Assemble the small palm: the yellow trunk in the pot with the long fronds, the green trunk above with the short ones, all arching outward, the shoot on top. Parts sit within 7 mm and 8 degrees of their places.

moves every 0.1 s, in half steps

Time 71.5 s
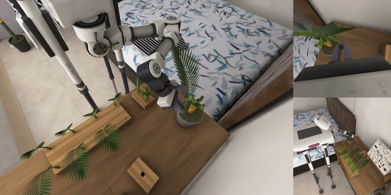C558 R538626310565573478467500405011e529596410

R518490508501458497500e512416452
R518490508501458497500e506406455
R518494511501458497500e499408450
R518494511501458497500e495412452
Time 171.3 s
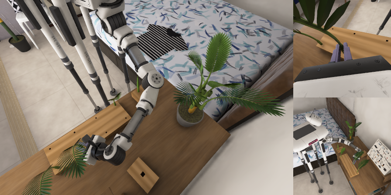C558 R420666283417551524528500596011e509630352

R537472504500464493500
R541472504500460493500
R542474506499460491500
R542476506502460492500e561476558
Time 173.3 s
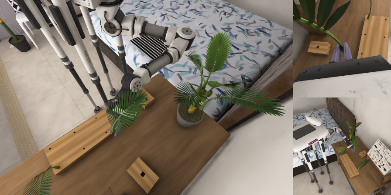C558 R465641289468567433409497540011e545602397

R552480514503458501500
R555480515501458502500
R554480518500458500500e503504517
R555482519500458500500e505498518
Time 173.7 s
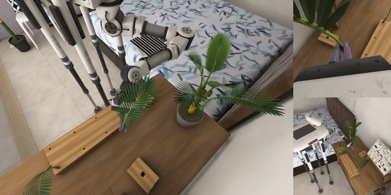C558 R476637292488567427401496512011e546604401

R557482523498458501500e503498517
R558482525498458501500e503502517
R562484527497458499500e504498519
R561484530497458499500
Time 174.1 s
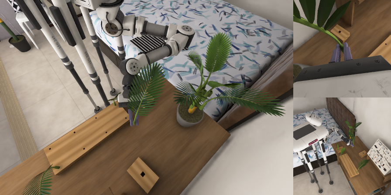C558 R486634296507566425401495487011e547604405

R563486533497458499500
R566486538497458499500
R569488541495458499500
R570488545495458499500e504494532
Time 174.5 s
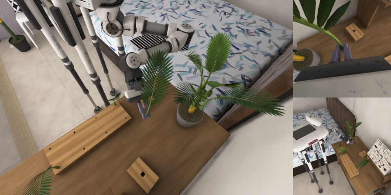C558 R499631303528564429409494459011e547604410

R573488548494458497500
R577488550495460496500
R581490553494460494500e500502539
R586490554493460492500e500496544
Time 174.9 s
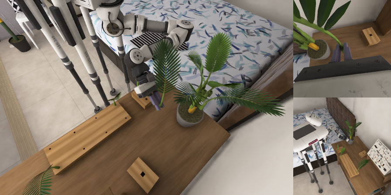C558 R517628314551559438426493433011e548604417

R589488555491460492500e497496548
R595488556491460489500e497496548
R600486558490460487500e497496555
R603488556491464484500e493490552
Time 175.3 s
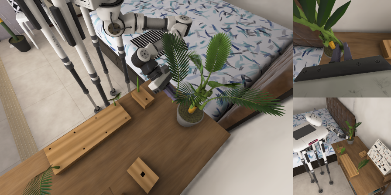C558 R535626325571551451447493416011e547603428

R602486550490468483500e492492555
R584490537493476483500e494494542
R558492525495484487500e495498524
R529496511e499496514
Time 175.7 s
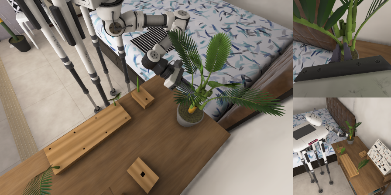C558 R551623333582542461461492408011e546602436

hold
R500498500
hold
hold
R502500499
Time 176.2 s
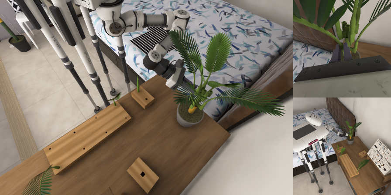C558 R554623334584540463462493408011e546602437

R507498496499500498500
R509496492
R509496492501500497500
R508500493
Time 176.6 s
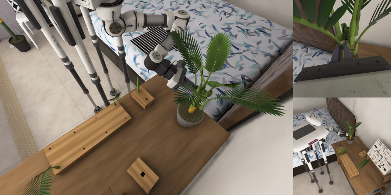C558 R555622333584539463462493408011e546601436

R505506497
R502510499
R500512500
R500512500
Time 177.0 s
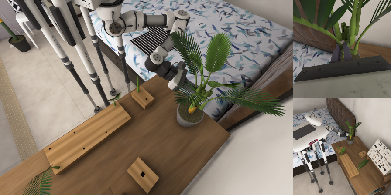C558 R556624332584538463462493408011e546602436

R501510497504500502500
R501510497508500507500
R502508496511500507500e503490489
R502510496509500508500e502488487
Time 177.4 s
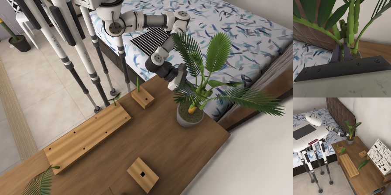C558 R556626332583543465463496407011e546602435

R502512496508500507500
R502516496506500506500
R503516498505500504500
R503516498505500504500
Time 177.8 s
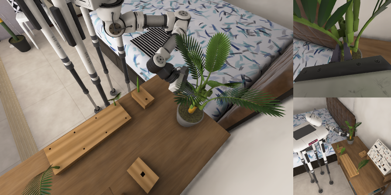C558 R556628331581548467463499407011e546601434

R502512499504500502500
R501512497504500502500
R501512497
R502508499501500502500
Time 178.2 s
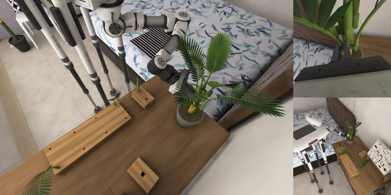C558 R557631331581550469463501407011e546602433

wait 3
R500502500500500500510
R500502500500500500508
hold
hold
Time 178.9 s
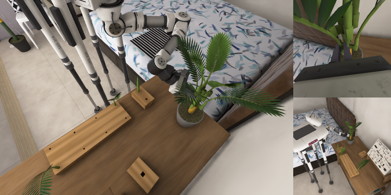C558 R557631331581550469463501407011e546603433

R502500499
hold
R496496500
R482488505
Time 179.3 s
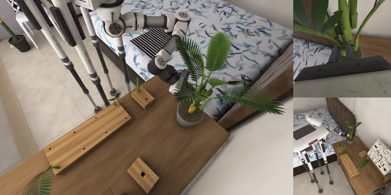C558 R557631331580550469463501407019e546603433

R468480512
R458476515500502500500e502488499
R459480512501506502500e500486500
R468492504502514503500
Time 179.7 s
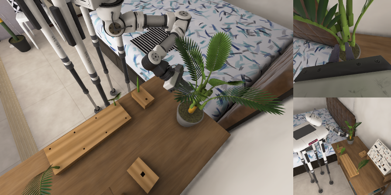C558 R550627333580550468462501408019e547601433

R476506498503524505500
R477512492504534507500
R474516492505538509500e485504559
R472518491505542509500e481498559
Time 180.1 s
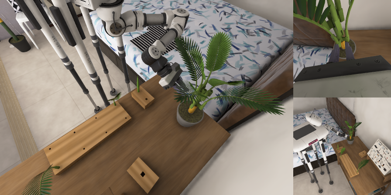C558 R545628333571554455446502416019e545601441

R472520491505542509500e480496558
R472520491506542506500e481498555
R470520492506542506500e480496550
R468520493506542506500e481492548
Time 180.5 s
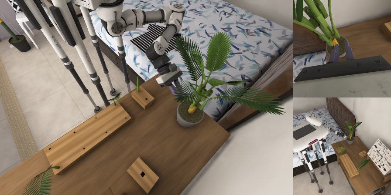C558 R538633331551560438422502437019e541601452

R467520494506542506500e482490540
R467520494507542505500e486482531
R465520495506542503500e488472528
R461522497506542503500
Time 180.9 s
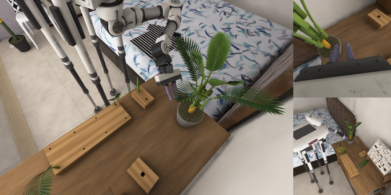C558 R531637330529565430407502463019e538597459

R458522499504542502500
R456520500504542502500
R454522501505542501500
R453520502504542500500e500450496
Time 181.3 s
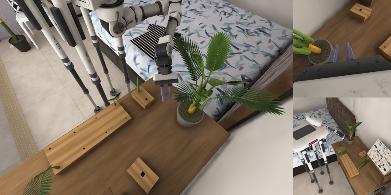C558 R523641330507568427400501491019e537591461

R449522504502542499500e499452491
R446522506500542500500
R444524507501542502500
R443522505500544500500
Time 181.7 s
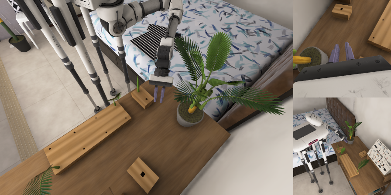C558 R513645331489568428401501516019e537582459

R442526508498544501500
R442526508497544502500
R443526509497542502500e509560492
R443524509497542502500e508568491
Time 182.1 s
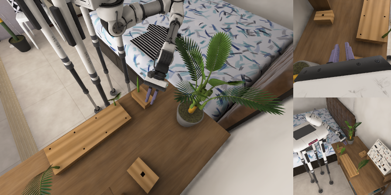C558 R501651332465567435412501548019e539588457

R444526511497542502500e507568489
R446526510495544503500e507568484
R447526512495544503500e506566478
R449524511496542505500
